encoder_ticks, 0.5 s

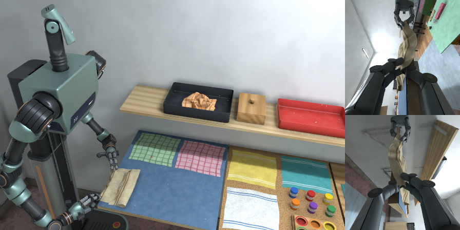R joints -37 11 74 124 -74 -143, 188 -115 789, 50 87 -1, 3 0 100, 0, tips 0 -6 146, 12 3 147, -12 6 148. L joints -38 8 75 122 -73 -144, 187 98 788, 51 -86 -2, -3 0 -100, 0, tips 0 5 146, 12 -4 148, -12 -3 147. Torso joints 781. Base. Camera 759 -1010 1975, -19 80 -56, 97 24 2
1629,2169,2888,3458,1201,417,0,0,-6,146,12,3,147,-12,6,148,1621,2143,2901,3437,1217,414,0,0,5,146,12,-4,148,-12,-3,147,781,0,0,2048

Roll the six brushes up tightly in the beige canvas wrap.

1556,2190,3047,3415,1315,618,0,0,13,136,12,-11,140,-12,-11,140,1549,2160,3058,3387,1326,618,0,0,-13,136,12,11,140,-12,10,140,781,0,0,2048
